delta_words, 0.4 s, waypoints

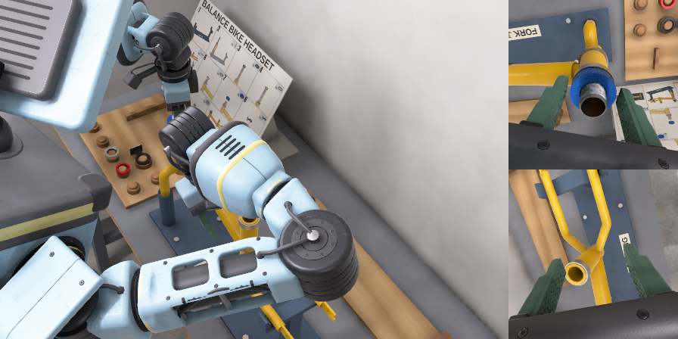R -22 941 764, 32 95 -6, -85 26 -46, 65. L -138 961 1050, 1 100 0, -21 0 98, 54. Base. Camera 1276, 2 73 69, 100 -2 0

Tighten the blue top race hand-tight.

R right 0 L up 1 ccw 50 B500500500
